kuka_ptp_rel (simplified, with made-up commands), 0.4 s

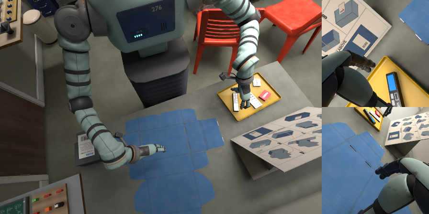R joints 34 29 -23 90 100 -100 -21, 459 -126 117, 0 0 -100, 7 100 0, 81, tips 13 -10 103, 18 89 104, 3 90 105. L joints -4 47 -12 131 57 -105 73, 327 320 93, -19 5 -98, -97 -14 18, 81, tips 13 10 103, 18 -89 104, 3 -90 105. Torso joints 329. Base. Camera 555 -33 803, -38 -1 -93, 25 96 -11

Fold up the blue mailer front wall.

R: PTP_REL {A1 -0.01, A2 -0.01, A3 -0.03, A4 0.08, A5 -0.04, A6 0.00, A7 0.07}
L: PTP_REL {A1 11.22, A2 -13.12, A3 -23.66, A4 4.17, A5 -19.28, A6 -6.82, A7 10.55}
